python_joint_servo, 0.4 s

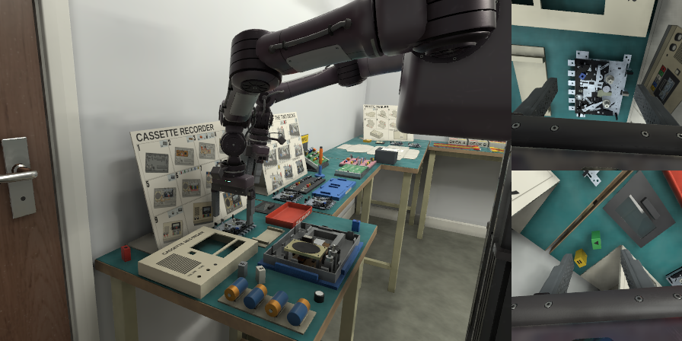R joints 82 32 -104 55 -64 7 64, 621 -259 872, 8 11 -99, -78 63 0, 61. L joints 79 -1 -112 52 -66 4 56, 540 -2 830, 0 0 -100, 100 -1 0, 100. Torso joints 790. Base. Camera 63 758 1183, 46 -86 -24, -88 -48 3
right.servo_j([1.423, 0.559, -1.807, 0.965, -1.113, 0.129, 1.124])
right.gripper.move(0.061)
left.servo_j([1.383, -0.026, -1.949, 0.908, -1.159, 0.074, 0.974])
left.gripper.move(0.100)
torso.move(0.790)
base.move(0.000, 0.000, 0.000)

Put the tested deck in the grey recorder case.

right.servo_j([1.423, 0.560, -1.806, 0.968, -1.113, 0.128, 1.125])
left.servo_j([1.314, -0.070, -1.983, 0.802, -1.107, 0.075, 0.932])
